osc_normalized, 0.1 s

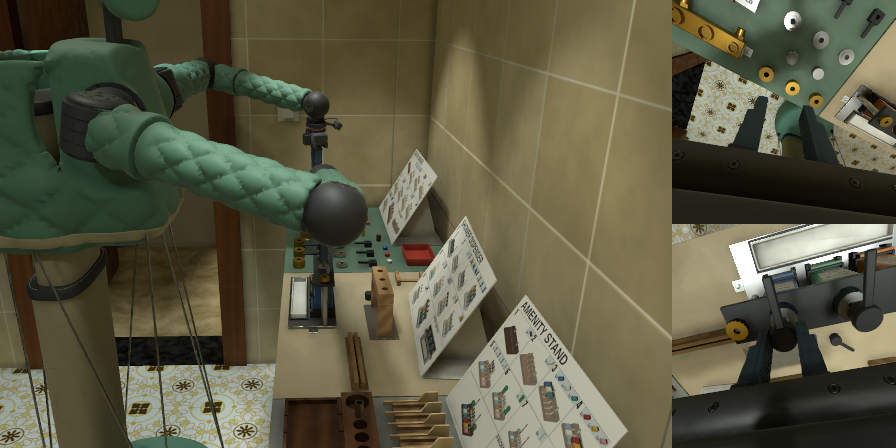R 552 28 192, 1 0 -100, 0 100 0, 26. L 537 508 311, 0 0 -100, 28 -96 0, 35. Base. Camera 516 -1446 835, 4 93 -35, 100 -4 1

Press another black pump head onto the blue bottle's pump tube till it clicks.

[0.003, -0.001, -0.023, 0.000, 0.000, 0.000, 0.72, 0.000, 0.000, 0.000, 0.000, 0.000, 0.000, 0.37, 0.000, 0.000, 0.000]
